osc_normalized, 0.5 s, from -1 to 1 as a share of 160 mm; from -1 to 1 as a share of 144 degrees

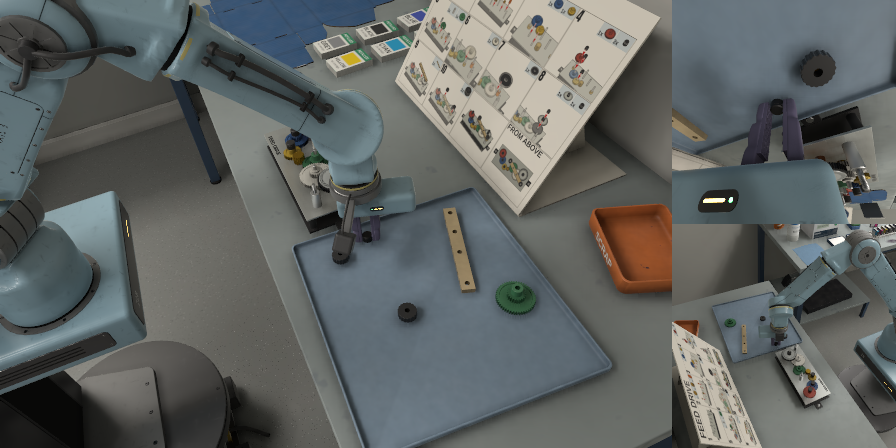R 552 -188 19, 0 0 -100, -94 34 0, 14. Base. Camera 396 -674 589, 16 67 -73, 92 -36 -12

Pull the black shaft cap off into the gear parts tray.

[-0.017, 0.003, 0.008, 0.000, 0.000, 0.000, 0.20, 0.000, 0.000, 0.000]
